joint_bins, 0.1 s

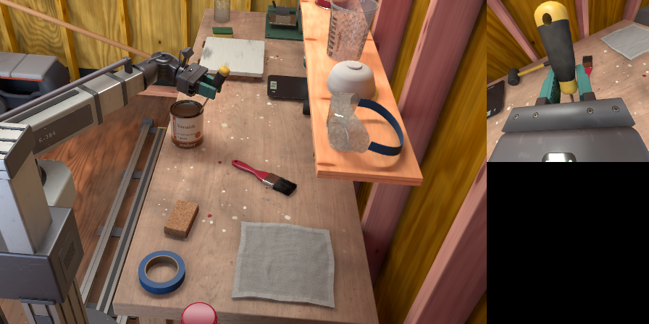R joints 33 78 56 -80 -78 -89, 434 -461 230, -35 -92 -17, -93 36 -5, 29. Torso joints 671. Camera -777 -575 957, 77 1 -64, 6 -100 6

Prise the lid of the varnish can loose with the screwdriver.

130 129 129 131 129 129 73 128
